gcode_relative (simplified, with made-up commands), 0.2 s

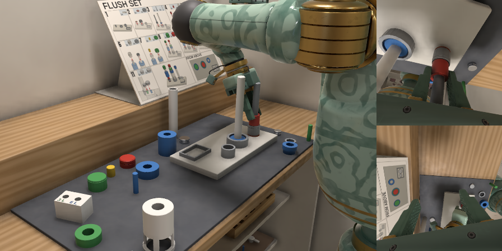R 560 -148 298, 0 0 -100, -88 -47 0, 68. L 408 -21 91, -45 -10 -89, 20 -98 0, 27. Base. Camera -264 810 483, 70 -61 -38, -66 -75 1

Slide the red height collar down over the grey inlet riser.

T2 G91 G1 X0.0 Y0.0 Z0.0 A0.0 B0.0 C0.0 S40.5
